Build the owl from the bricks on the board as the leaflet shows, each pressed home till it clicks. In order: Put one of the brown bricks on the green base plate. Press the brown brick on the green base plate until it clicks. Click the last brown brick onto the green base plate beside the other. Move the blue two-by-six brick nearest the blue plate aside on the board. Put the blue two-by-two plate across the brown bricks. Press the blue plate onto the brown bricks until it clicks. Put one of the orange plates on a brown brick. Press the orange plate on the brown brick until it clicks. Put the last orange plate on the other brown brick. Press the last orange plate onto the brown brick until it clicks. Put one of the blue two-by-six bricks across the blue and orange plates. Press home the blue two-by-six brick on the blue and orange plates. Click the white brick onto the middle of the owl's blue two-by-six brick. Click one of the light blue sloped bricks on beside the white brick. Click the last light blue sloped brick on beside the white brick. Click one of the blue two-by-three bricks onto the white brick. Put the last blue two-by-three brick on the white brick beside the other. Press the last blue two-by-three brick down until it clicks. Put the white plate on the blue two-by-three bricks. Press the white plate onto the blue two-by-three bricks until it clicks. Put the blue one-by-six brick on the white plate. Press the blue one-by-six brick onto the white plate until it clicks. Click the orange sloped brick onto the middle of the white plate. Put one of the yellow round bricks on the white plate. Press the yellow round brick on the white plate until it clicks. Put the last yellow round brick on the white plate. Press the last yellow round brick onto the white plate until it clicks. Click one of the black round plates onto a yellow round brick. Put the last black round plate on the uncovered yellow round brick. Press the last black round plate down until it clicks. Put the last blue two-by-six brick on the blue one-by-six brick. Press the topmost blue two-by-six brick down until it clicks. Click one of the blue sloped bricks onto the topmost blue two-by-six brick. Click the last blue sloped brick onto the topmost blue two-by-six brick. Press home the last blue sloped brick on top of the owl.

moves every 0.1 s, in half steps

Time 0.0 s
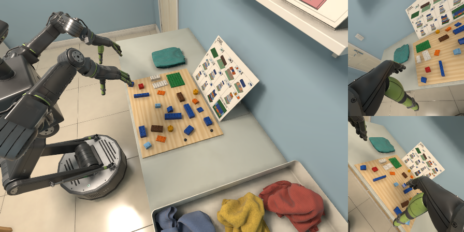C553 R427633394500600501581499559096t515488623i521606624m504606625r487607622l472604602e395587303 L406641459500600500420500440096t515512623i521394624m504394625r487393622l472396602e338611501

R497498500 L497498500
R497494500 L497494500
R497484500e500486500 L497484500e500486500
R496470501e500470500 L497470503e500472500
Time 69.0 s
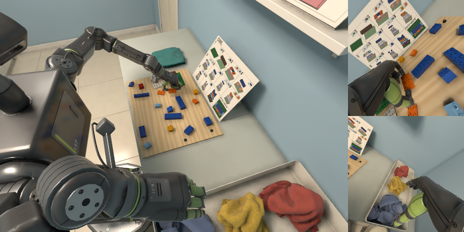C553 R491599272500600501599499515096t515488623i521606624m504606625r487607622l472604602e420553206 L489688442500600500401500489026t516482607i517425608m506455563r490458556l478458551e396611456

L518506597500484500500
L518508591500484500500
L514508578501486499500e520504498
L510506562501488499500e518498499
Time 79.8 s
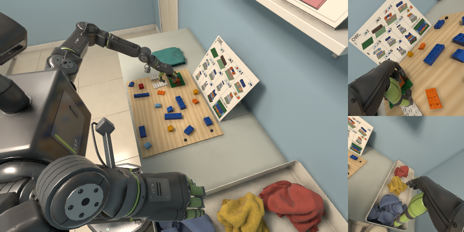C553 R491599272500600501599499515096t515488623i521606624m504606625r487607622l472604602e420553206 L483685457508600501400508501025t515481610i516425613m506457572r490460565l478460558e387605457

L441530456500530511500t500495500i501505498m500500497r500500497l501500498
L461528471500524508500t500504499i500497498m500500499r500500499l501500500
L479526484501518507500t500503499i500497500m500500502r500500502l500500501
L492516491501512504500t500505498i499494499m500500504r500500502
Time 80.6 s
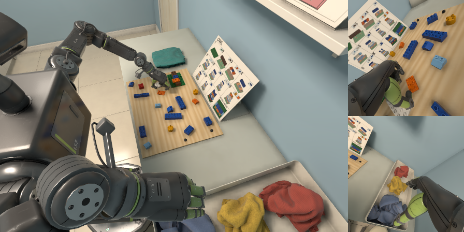C553 R491599272500600501599499515096t515488623i521606624m504606625r487607622l472604602e420553206 L471693448500600500403500525032t515485608i515420610m506457575r490460566l479461559e385605457

L500524500499500501500
L500528500
L500526500
L499522499
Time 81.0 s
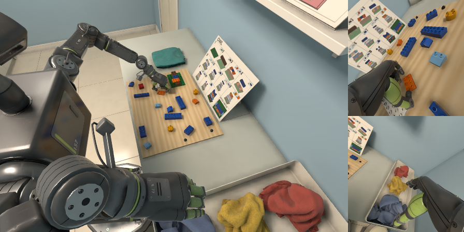C553 R491599272500600501599499515096t515488623i521606624m504606625r487607622l472604602e420553206 L471698448500600500403500525032t515485608i515420610m506457575r490460566l479461559e388608456

L499516499
L499510499
L499508499
hold
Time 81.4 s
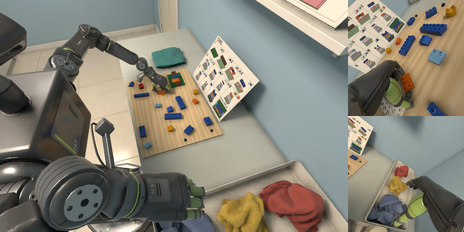C553 R491599272501600501599499515096t515488623i521606624m504606625r487607622l472604602e420553206 L471701448500600500403500525032t515486608i516420609m506457575r490460566l479461559e389609456

hold
Lt500501501
hold
Lt501496499i501505499
Lt501495499
hold
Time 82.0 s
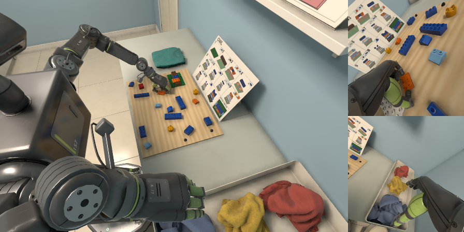C553 R491599272500600501599499515096t515488623i521606624m504606625r487607622l472604602e420553206 L471702448500600500403500525028t516484607i516424608m506457575r490460566l479461559e389609456

Lt500498500
Lt500496500i500505499m500500499r500500499
Lt500491498i501510497m500500497r500500497l500500498
Lt501488498i502513496l501500497
Lm500500497r500500497
L499502499t501487497i502513496m500500497r500500497l501499497
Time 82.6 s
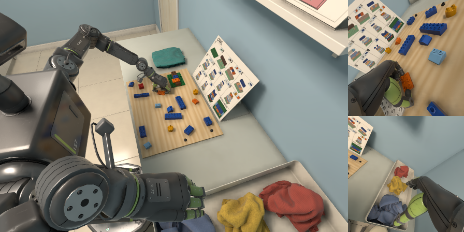C553 R491599272500600501599499515096t515488623i521606624m504606625r487607622l472604602e420553206 L471702448500600500403500525026t516482607i516425607m506457572r490460564l479461557e389609456

L499488499m500500497r500500497
L500470503500498500500m500500497r500500497l500500498
L510456519500492500500m500500497r500500497l500500498
L519454537500486500500
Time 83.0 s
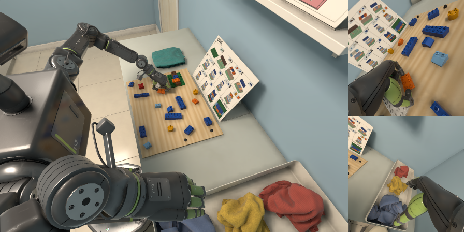C553 R491599272500600501599500515096t515488623i521606624m504606625r487607622l472604602e420553206 L472698449499600500403500523026t516482607i516425608m506456568r490460560l479460554e387607456

L530460557500480500500m500500497r500499497l500499498
L537466573500474500500
L541474580500472500500e525506501
L542480581501474499500m500499498r500499499l500499499
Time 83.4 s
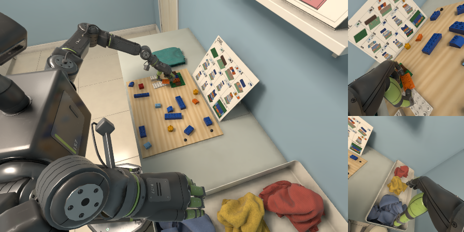C553 R491599272500600501599499515096t515488623i521606624m504606625r487607622l472604602e420553206 L480690465499600499400499504026t516482607i516425608m506456565r490459557l478459552e390607456

L539486579501474499500
L535496571501474501500
L530502560501474501500r499498499
L525506546501474499500
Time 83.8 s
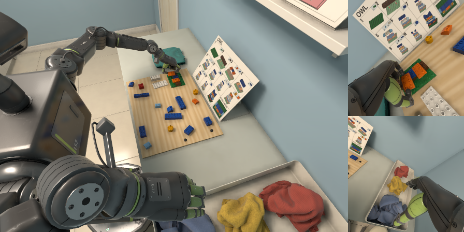C553 R491599272500600501599499515096t515488623i521606624m504606625r487607622l472604602e420553206 L487689480499600499401499487026t516482607i516425608m506455563r490458556l478458551e399611456

L515512530501480499500
L507514516503486500500
L501508507
hold
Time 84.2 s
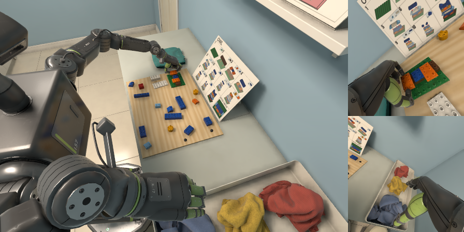C553 R491599272500600501599499515096t515488623i521606624m504606625r487607622l472604602e420553206 L490692486500600500404499474026t516482607i516425608m506455563r490457556l478458551e403614455

hold
hold
L496500499486500497500
L496502499473502495500
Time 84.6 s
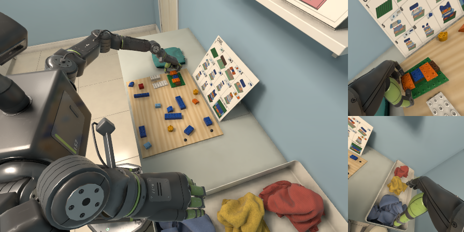C553 R491599272500600501599499515096t515488623i521606624m504606625r487607622l472604602e420553206 L490692486501600493404499474026t516482607i516425608m506455563r490457556l478458551e403614454

L499502499475504494500
L499502496482502495500
L499502496
hold
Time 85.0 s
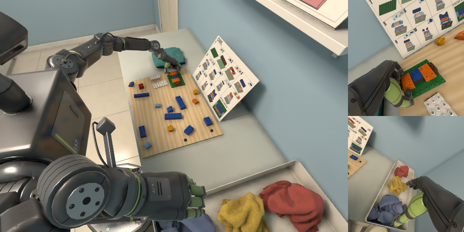C553 R491599272500600501599500515096t515488623i521606624m504606625r487607622l472604602e420553206 L490693485503598482403498475026t516482607i516425608m506455563r490457556l478458551e405618453

L499498499
hold
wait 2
L499496499499502499500
L500498497
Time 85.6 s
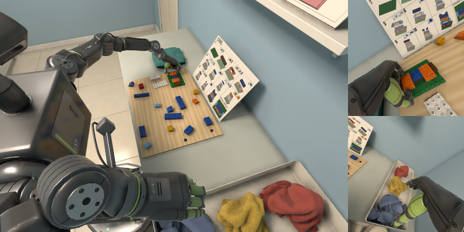C553 R491599272500600501599500515096t515488623i521606624m504606625r487607622l472604602e420553206 L490693485503598481403499476026t516482607i516425608m506455563r490457556l478458551e406618453

hold
L500498497501500499500
L499500499
L499502499
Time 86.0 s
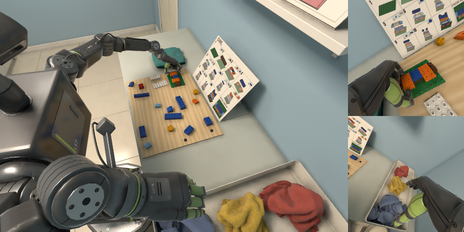C553 R491599272500600501599499515096t515488623i521606624m504606625r487607622l472604602e420553206 L490694485504598482403499476026t516482607i516425608m506455563r490457556l478458551e406619453

L499502499
L499504499
hold
hold
